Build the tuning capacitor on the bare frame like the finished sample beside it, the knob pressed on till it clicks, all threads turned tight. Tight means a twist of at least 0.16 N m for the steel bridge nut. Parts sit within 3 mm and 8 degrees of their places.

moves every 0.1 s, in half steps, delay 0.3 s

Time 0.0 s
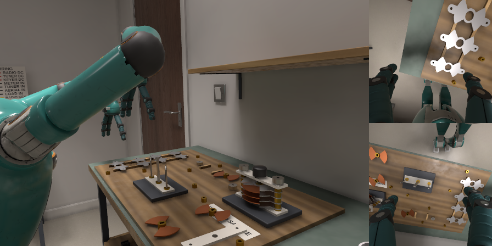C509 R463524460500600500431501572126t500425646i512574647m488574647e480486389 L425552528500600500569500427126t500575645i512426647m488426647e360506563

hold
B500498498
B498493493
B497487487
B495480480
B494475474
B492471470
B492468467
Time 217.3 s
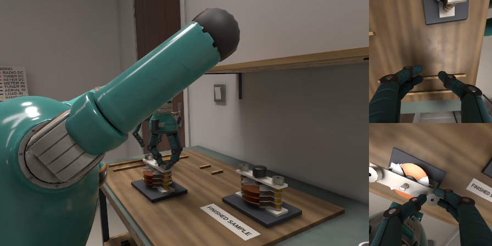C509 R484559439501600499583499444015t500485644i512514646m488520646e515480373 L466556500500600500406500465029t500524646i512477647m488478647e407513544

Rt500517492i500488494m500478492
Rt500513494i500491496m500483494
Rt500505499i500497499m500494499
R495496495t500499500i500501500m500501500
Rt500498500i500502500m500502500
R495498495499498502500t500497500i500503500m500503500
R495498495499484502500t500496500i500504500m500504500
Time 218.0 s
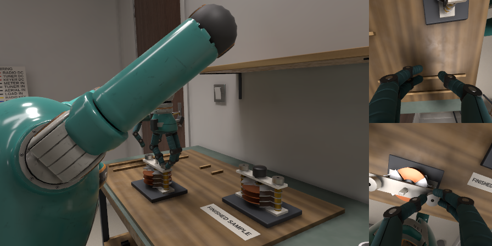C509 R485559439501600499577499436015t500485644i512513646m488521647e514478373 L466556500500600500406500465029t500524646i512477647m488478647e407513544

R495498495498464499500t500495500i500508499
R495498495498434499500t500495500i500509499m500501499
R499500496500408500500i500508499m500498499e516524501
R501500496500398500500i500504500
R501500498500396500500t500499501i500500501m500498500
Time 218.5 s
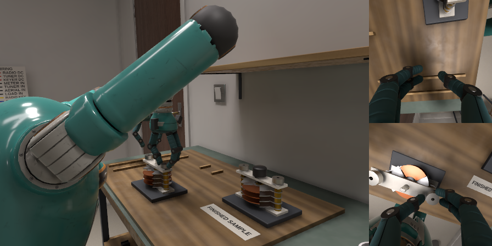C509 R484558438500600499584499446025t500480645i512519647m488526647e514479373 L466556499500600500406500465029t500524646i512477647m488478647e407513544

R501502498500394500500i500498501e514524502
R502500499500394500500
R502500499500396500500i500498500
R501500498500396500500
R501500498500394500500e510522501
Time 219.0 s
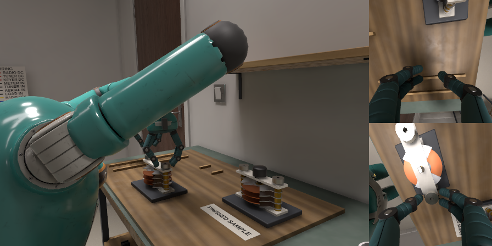C509 R484558438501600499594500535031t500476645i512525647m488524646e519486373 L466556499500600500406500465029t500524646i512477647m488478647e407513544

R502500501500394500500
R502500501500396500500
R502500501500400500500e510520503
R502500499501438498500
R500500500500478500500
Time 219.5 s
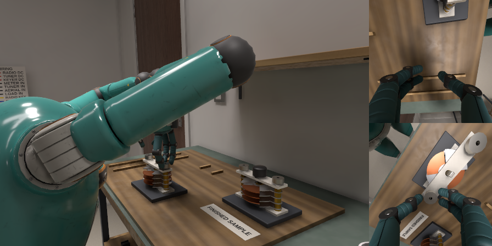C509 R484558437501600500523500597030t500476646i512523647m488524646e522493373 L466556499500600500406500465029t500524646i512477647m488478647e407513544

hold
R500500500500500500500
Rt500505500i500496500m500496500
R499502498500504500500t500506500i500495500
R497504497500510500500t500506500i500495500m500495500
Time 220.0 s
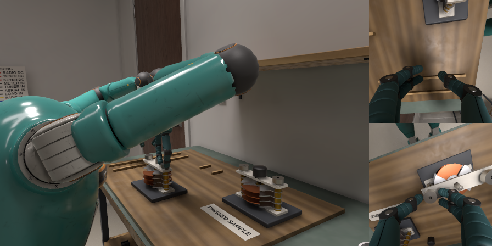C509 R484558437500600500476500597030t500476646i512523647m488523646e524496373 L466556499500600500406500465029t500524646i512477647m488478647e407513544

R496504499500518500500t500500499i500495500m500495500
R498502501500530500500t500499499i500495500m500495500
R498502501500550500500i500495500m500501500
R498500499500570500500i500494500m500501500
R499500498500580500500i500494500e490480497
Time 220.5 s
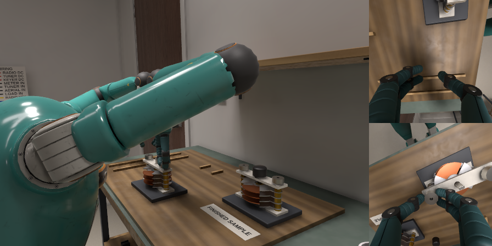C509 R484558437501600500486500599022t500479646i512518647m488519647e524496373 L466556499500600501406500465029t500524646i512477647m488478647e407513544

R501500498500582500500t500504499i500497499m500494499
R501500498500580500500t500512496i500492496m500488496
R502500499500576500500t500519492i500487493m500482494e487478501
R503500497498548499500t500518492i500486493m500481493
R504498495498518499500m500479492
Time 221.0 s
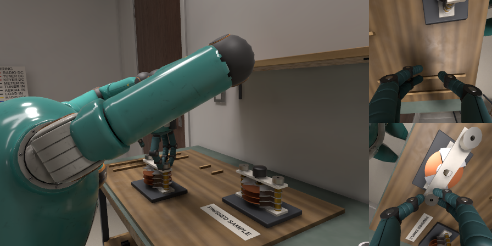C509 R483558437501600500551500586019t500480645i512512647m488520647e522492373 L465556499500600500406500465029t500524646i512477647m488478647e407513544

Rt500516493i500490496m500478492
hold
R504498493500498500500t500513495i500493497m500483494
R504498493500492500500t500504499i500498499m500494499
R504494493500486500500t500499500i500501500m500501500
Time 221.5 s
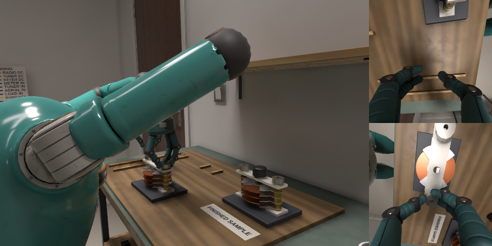C509 R483559438501600499573500568013t500484644i512508645m488520647e520489373 L466556500500600500406500465029t500524646i512477647m488478647e407513544

R506486493498488499500t500498500i500502500m500502500
R510476494t500497499i500502499m500503499
R525472499500496500500t500496500i500502499m500504500
R543480504500494500500t500487501i500518500m500511500
R567500513500492500500t500486502i500521501m500510500
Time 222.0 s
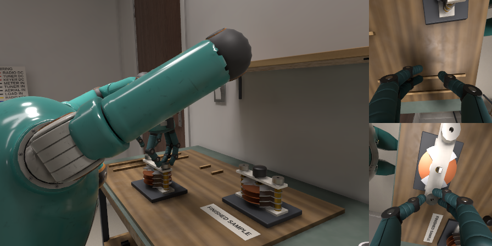C509 R483557438501600499568500574017t500482644i512512646m488522647e520489373 L466556500500600500406500465029t500524646i512477647m488478647e407513544

R586520518500490500500
R596536519500490500500i500509500e517534490
R598546522501488498500t500497500e516534496
R597550524501488498500e515538504
R595548525500488500500e514540508
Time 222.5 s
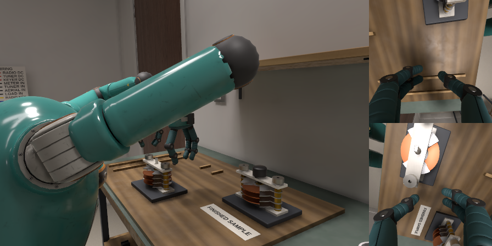C509 R500556440500600499563501578047t500468646i512531646m488532647e523493369 L466556499500600500406500465029t500524646i512477647m488478647e407513544

R599540526502490501500e510534515
R602532527501490498500
R605516526501488498500
R604504521502488499500
R598502515502490499500
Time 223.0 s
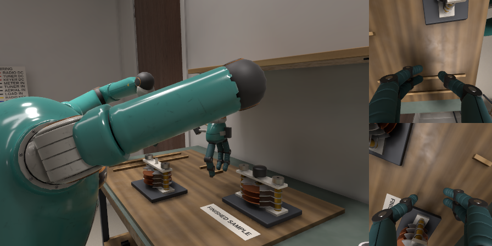C509 R526569447500600499554501584050t500466645i512533646m488533647e527503371 L466556499500600501406500465029t500524646i512477647m488478647e407513544

R585506508501492498500
R560508502500494500500
R535508500500496500500
R515504498501498498500
hold
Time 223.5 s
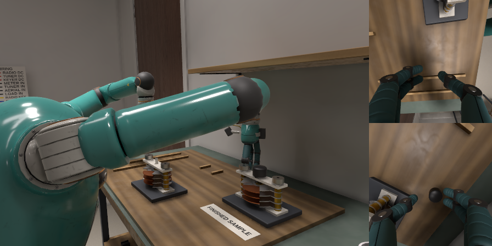C509 R552571451500600500546500589050t500466645i512533646m488533647e527510379 L466556499500600501406500465029t500524646i512477647m488478647e407513544

hold
R499500502
Re498492501
R500500500
hold
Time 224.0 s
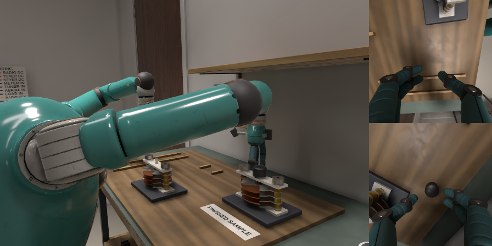C509 R555571451500600500545500589050t500466645i512533646m488533647e527512380 L466556499500600500406500465029t500524646i512477647m488478647e407513544

hold
R499520504t500504500i500496500m500495499
R496538507500498500500t500505500i500495500
R496540505t500505500m500495500
R499528502500500500500t500505500i500495500m500495500
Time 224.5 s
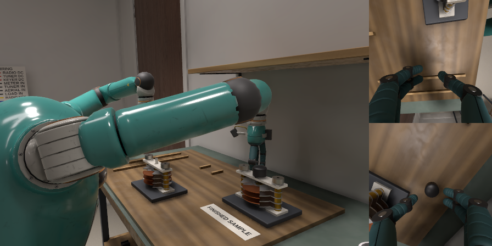C509 R555572451500600500545500589050t500466645i512533646m488533647e527511381 L466556499500600500406500465029t500524646i512477647m488478647e407513544

R500518500t500505500i500495500m500496500
R500508500t500505500m500495500
Rt500505500i500495500m500495500
Rt500505500i500496500m500495500
Rt500501500i500496500m500495500
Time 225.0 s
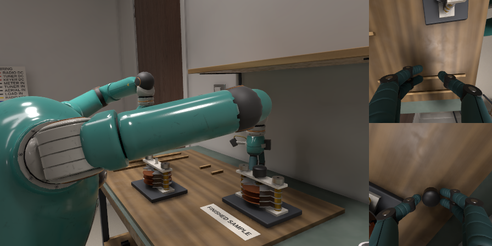C509 R555580452500600500545500590035t500473645i512526646m488526646e528515381 L466556499500600500406500465029t500524646i512477647m488478647e407513544

Rt500502500i500499500m500499500
Rt500505498i500497499m500497499
R500502500t500509497i500496498m500495498
Rt500510497i500494498m500493498
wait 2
R498488499t500517494i500488497m500487496
R494476498t500527488i500479493m500478492
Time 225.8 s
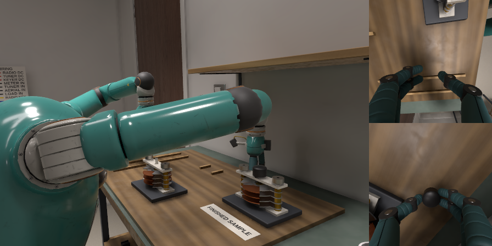C509 R555580452500600500545500590028t500477645i512522646m488523647e528515381 L466556499500600500406500465029t500524646i512477647m488478647e407513544

R480464498t500529486i500477492m500476491
R459462499t500523490i500483494m500481493
R430466497e498466477
R407474496e496466478
R399472496e495468482
R399470498e493470490
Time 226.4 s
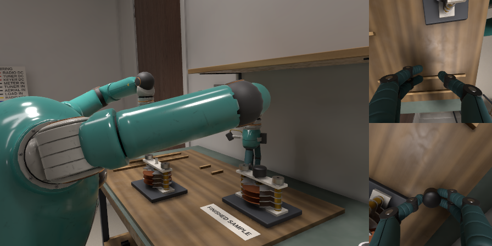C509 R550573452500600500545500590025t500479645i512521646m488522646e528511379 L466556499500600500406500465029t500524646i512477647m488478647e407513544

R399460498t500525488i500481493m500479492
R401456499t500524489i500482493
R402460499i500482494m500480493
R400460501t500523490i500483494m500481493
R398460500t500522490e481460517
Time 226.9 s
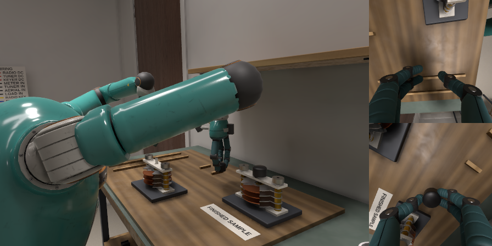C509 R523565451501600500545500589025t500479645i512521646m488522646e526502375 L466556499500600500406500465029t500524646i512477647m488478647e407513544

R401460499
R402460499t500523490i500482494m500480493
R407464498t500522490i500484494m500481493
R421476498
R436492498
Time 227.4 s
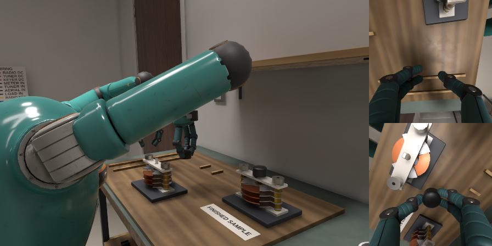C509 R496554450501600500545500589025t500479645i512521646m488522646e521493379 L466556499500600500406500465029t500524646i512477647m488478647e407513544

R461508499t500522491e489492516
R481518501e495498509
R494514500
hold
hold
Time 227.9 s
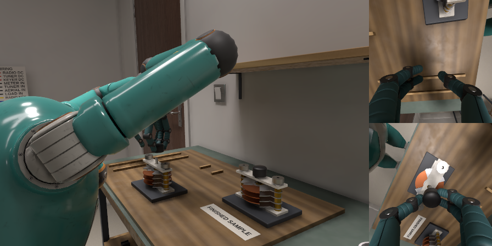C509 R477550450501600500545500589025t500479645i512521646m488522646e516487385 L466556499500600500406500465029t500524646i512477647m488478647e407513544

hold
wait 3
R500508500
R498516499499500498500
R498516499
R500512500
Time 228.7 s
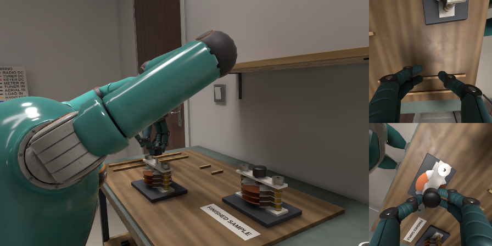C509 R476551450500600500545500589025t500479645i512521646m488522646e516487386 L466556499500600500406500465029t500524646i512477647m488478647e407513544

R500512500
R500512500
R500512500
R500510500
R500506500
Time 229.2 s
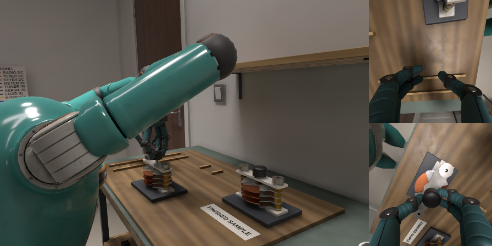C509 R476555450501600499545500589025t500479645i512521646m488522646e517489387 L466556499500600500406500465029t500524646i512477647m488478647e407513544

hold
hold
R500508500
R500516500
R500520500498500499500t500523490i500483494m500480493
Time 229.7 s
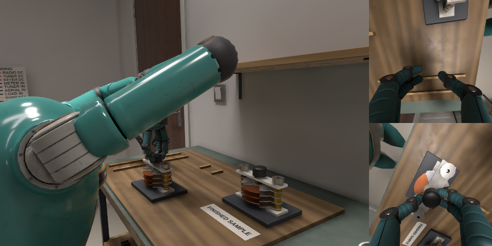C509 R476557450501600499545500589025t500479645i512521646m488522646e517490387 L466556499500600500406500465029t500524646i512477647m488478647e407513544

R502522501t500527488i500481494m500478492
R502520501t500529485i500479492m500476490
Rt500531484i500478492
Ri500478491m500476491
hold
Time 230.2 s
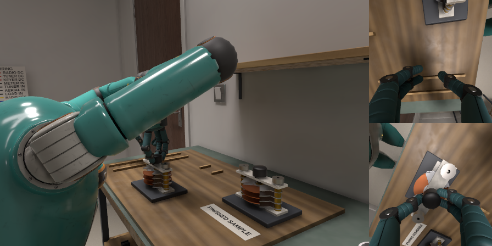C509 R476558450502600499545500589024t500479645i512520645m488521646e517490388 L465556499500600501406500465029t500524646i512477647m488478647e407513544

hold
R502514499
R502508499
R502502499
R502498501
R502496501
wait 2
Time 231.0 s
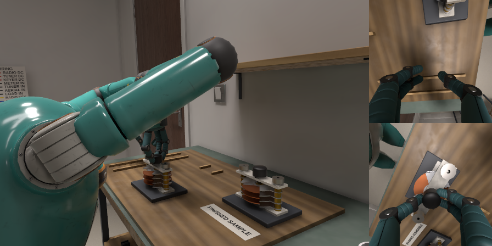C509 R476558450502600499545500589024t500479644i512520645m488521645e517490388 L466556499500600500406500465029t500524646i512477647m488478647e407513544

R500500500
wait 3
Rt500519492i500486495m500485495
R502498501t500503499i500497499m500497499
Rt500499500i500501500m500501500
Rt500498500i500502500m500502500
Rt500498500i500504500m500503500
Rt500495500i500507500m500506500
Rt500484500i500518500m500515500
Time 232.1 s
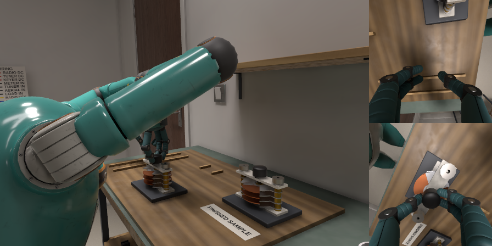C509 R476558450502600499545500589028t500476645i512521645m488523646e517490388 L466556499500600500406500465029t500524646i512477647m488478647e407513544

Rt500478500i500521501m500520501
Rt500482501
Rt500491500
Rt500497500i500504500m500504500
hold
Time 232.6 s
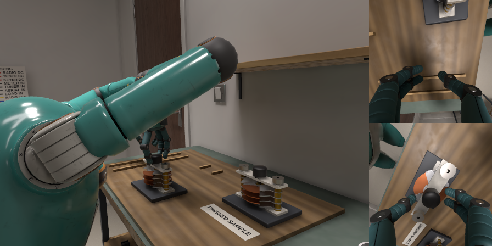C509 R476558450502600499545501589063t500459645i512539646m488539647e517490388 L466556499500600500406500465029t500524646i512477647m488478647e407513544

hold
Rm500501500
R500496500
R501488498
R503474497
R507456490500504500500
R518448474502508501500
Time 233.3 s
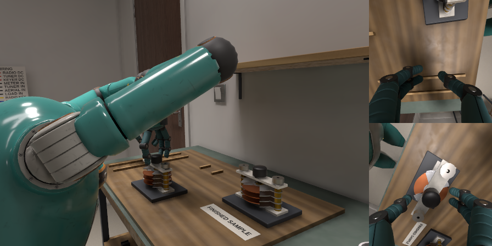C509 R476557450501600499545501589074t500454645i512545646m488545647e517490388 L466556499500600500406500465029t500524646i512477647m488478647e407513544

R535452452502510501500
R548462435499512502500
R555476424499514502500e513498404
R552486426500514500500e509502403
R546494432500514500500e504508414
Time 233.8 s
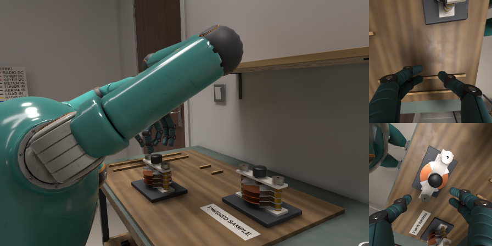C509 R482546442501600500550500587074t500454645i512545646m488545647e518486379 L466556499500600500406500465029t500524646i512477647m488478647e407513544

R536498448500510500500
R527500464500506500500
R516500482
R506502493498502499500
R501500498
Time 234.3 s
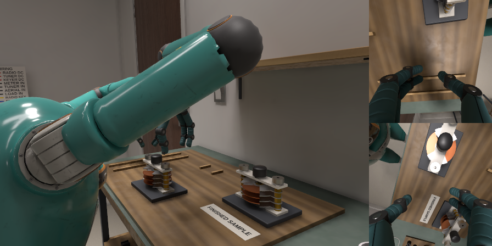C509 R494543425500600501560499580074t500454645i512545646m488545647e520488355 L466556499500600500406500465029t500524646i512477647m488478647e407513544

hold
hold
hold
hold
hold
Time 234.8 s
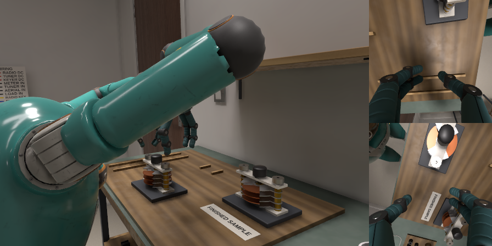C509 R495543423500600500561500580074t500454645i512545646m488545647e520489352 L466556499500600500406500465029t500524646i512477647m488478647e407513544

hold
hold
hold
hold
hold
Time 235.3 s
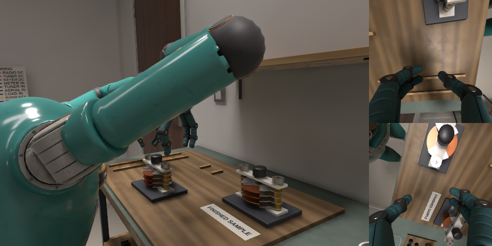C509 R495543423500600500561500580074t500454645i512545646m488545647e520489352 L466556499500600500406500465029t500524646i512477647m488478647e407513544

done
